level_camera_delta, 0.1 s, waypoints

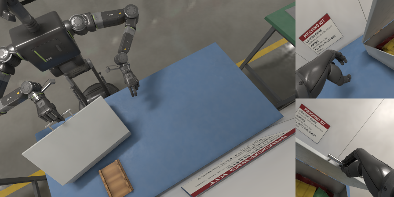R -509 822 229, 42 76 -50, 48 -65 -58, 0, tips 17 44 123, 25 50 126, 5 41 120, -10 43 56, -22 41 51. L -164 982 451, 9 94 -34, -47 34 82, 42, tips 15 -18 124, 24 -76 125, 6 -75 125, -10 -40 66, -21 -39 60. Base. Camera 2019, -6 92 38, 100 6 0

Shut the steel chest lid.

R492507508501500502500t500529484i492481490m500495496r500500500l501499501 L498499501500500500499t500500500i500500500m500500500r500500499l499500500 B500500500
